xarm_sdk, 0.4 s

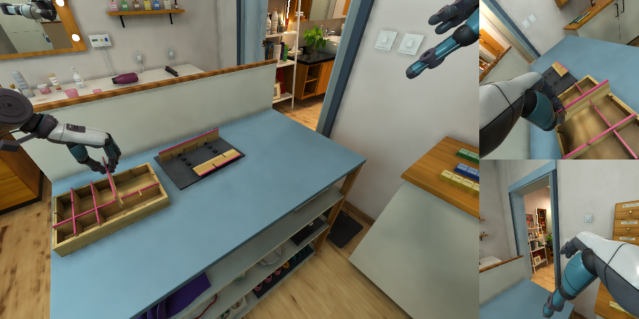R 680 -278 1328, 62 38 -69, 77 -48 42, 119, tips 21 -14 152, 30 130 154, 6 130 155. L 644 482 974, 4 -2 -100, -62 78 -4, 0, tips 22 -47 153, 29 -67 154, 6 -66 155. Base. Camera 223 11 1397, 77 10 -63, 13 -99 0
right.set_servo_cartesian([679.6, -278.4, 1327.7, 148.3, -36.0, 78.1])
right.set_gripper_position(850)
right.move_thumb(21.3, -13.6, 151.9)
right.move_index(29.9, 129.6, 153.6)
right.move_middle(5.7, 130.3, 154.5)
left.set_servo_cartesian([643.6, 482.4, 974.4, -177.5, 1.2, -141.5])
left.set_gripper_position(0)
left.move_thumb(21.6, -47.5, 152.6)
left.move_index(29.2, -66.8, 154.2)
left.move_middle(6.1, -65.8, 154.5)
base.move(0.0, 0.0, 0.0)

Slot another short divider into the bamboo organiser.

right.set_servo_cartesian([679.6, -278.4, 1327.6, 148.4, -36.0, 78.1])
right.move_thumb(21.2, -13.5, 151.9)
right.move_index(30.0, 129.5, 153.6)
right.move_middle(5.7, 130.2, 154.5)
left.set_servo_cartesian([643.3, 482.8, 967.3, -177.4, 0.5, -141.5])
left.move_thumb(22.0, -62.8, 147.5)
left.move_index(29.3, -55.8, 149.9)
left.move_middle(6.5, -59.7, 151.7)
base.move(-0.1, 0.0, 0.0)
